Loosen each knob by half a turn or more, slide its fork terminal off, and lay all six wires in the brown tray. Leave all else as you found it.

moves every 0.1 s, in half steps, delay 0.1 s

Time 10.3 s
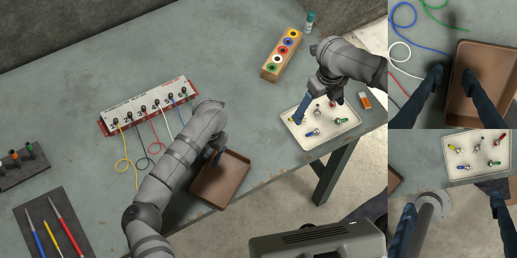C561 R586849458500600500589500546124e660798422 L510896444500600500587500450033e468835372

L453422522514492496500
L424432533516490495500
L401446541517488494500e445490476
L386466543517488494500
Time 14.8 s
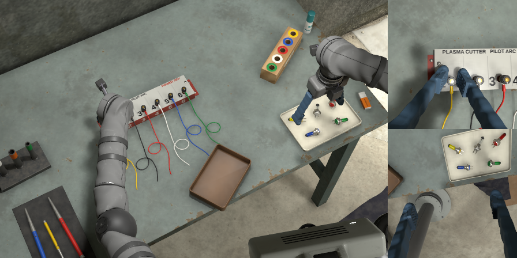C561 R586849458500600500589500546124e660798422 L438892477482589542592500539015e454833366

L495500496500418500500
L498500497500430500500
L499500498500454500500
hold
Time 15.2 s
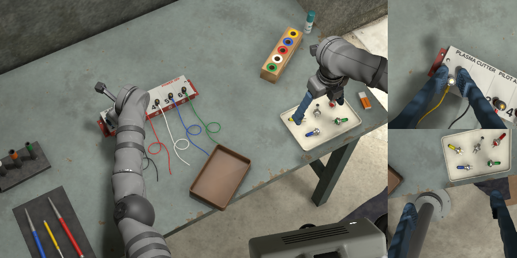C561 R586849458500600500589500546124e660798422 L437892476465589530566500575015e464829373

hold
hold
hold
L503500501502500499512
hold
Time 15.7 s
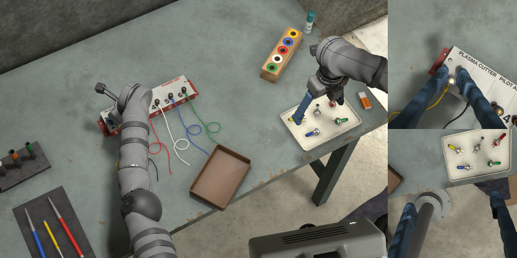C561 R586849458500600500589500546124e660798422 L437892476464589527561501579015e469826376

hold
hold
hold
hold
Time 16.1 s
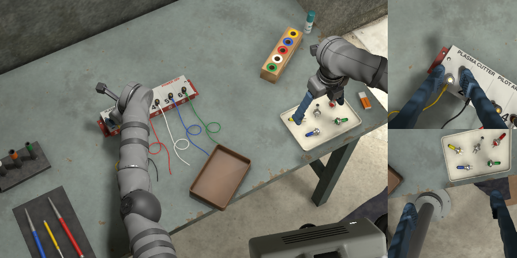C561 R586849458500600500589500546124e660798422 L437892476464589528561500579027e468827375

L500500500500504500500
L501500502500526500500e461514479
L501498502500554500500
L504500502500582500500
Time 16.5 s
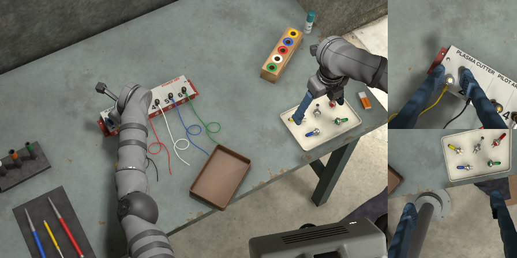C561 R586849458500600500589500546124e660798422 L437892477466589531567500575027e467827374

L507500503499602498500
L508500502500614500500
L507498503500616500500
L507500500502608499500
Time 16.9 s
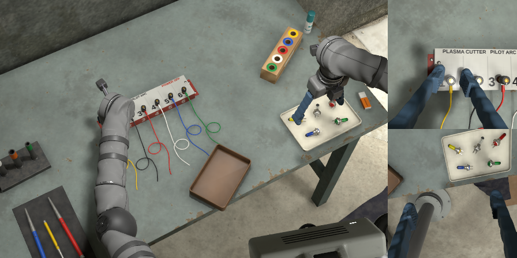C561 R586849458500600500589500546124e660798422 L438892477488589543597501526027e454832366

L508500502502592499500
L507500500502562499500
hold
hold
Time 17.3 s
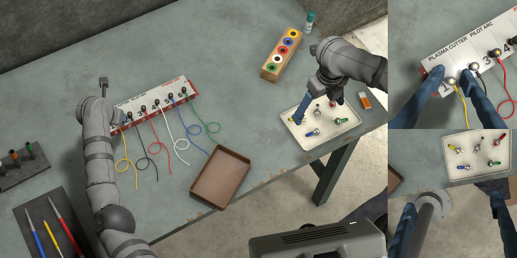C561 R586849458500600500589500546124e660798422 L439892477510589544598500478027e453829367

hold
hold
hold
L500500500500500500473
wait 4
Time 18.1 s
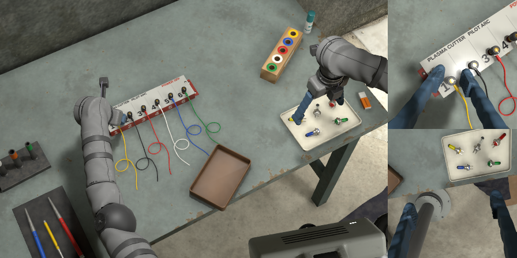C561 R586849458500600500589500546124e660798422 L439892477511589544597500476022e454828368

hold
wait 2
L498500501500488500500
L497500502500470500500
L496500500500446500500
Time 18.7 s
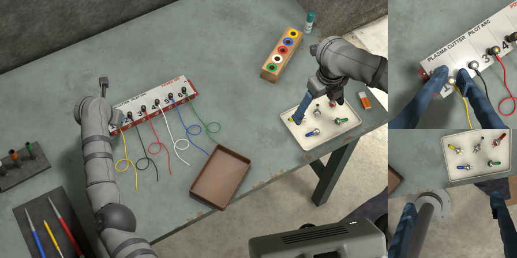C561 R586849458500600500589500546124e660798422 L439892477510589544597500477015e453829367

L494500501500428500500
L493500500500416500500e500512496
L493500500500412500500e515500509
L494500499500410500500
